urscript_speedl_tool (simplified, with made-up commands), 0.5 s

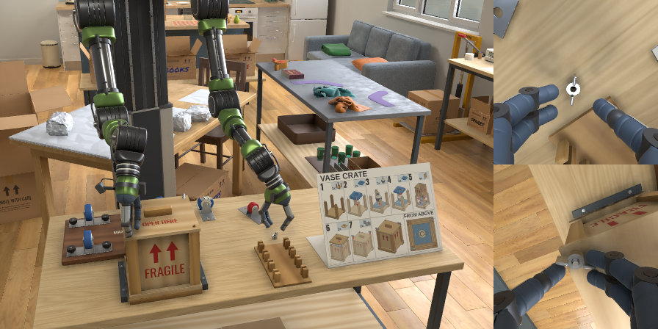R -296 708 1186, 0 100 -1, 1 1 100, 20, tips 0 -19 145, 12 18 147, -12 18 147. L 117 894 1535, 0 100 0, 88 0 -48, 35, tips 0 26 146, 12 -26 147, -12 -26 146. Base. Camera 952, 1 40 92, 100 -2 0

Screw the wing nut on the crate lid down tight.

right: speedl(in_tool([0.001, -0.004, 0.000, 0.00, 0.00, 0.70]), a=5)
right: rq_move(213)
right: set_thumb([0.000, 0.000, 0.000])
right: set_index([0.000, 0.000, 0.000])
right: set_middle([0.000, 0.000, 0.000])
left: speedl(in_tool([0.000, 0.000, 0.000, 0.00, 0.00, 0.00]), a=5)
left: rq_move(185)
left: set_thumb([0.000, 0.000, 0.000])
left: set_index([0.000, 0.000, 0.000])
left: set_middle([0.000, 0.000, 0.000])
set_base([0.000, 0.000, 0.000])
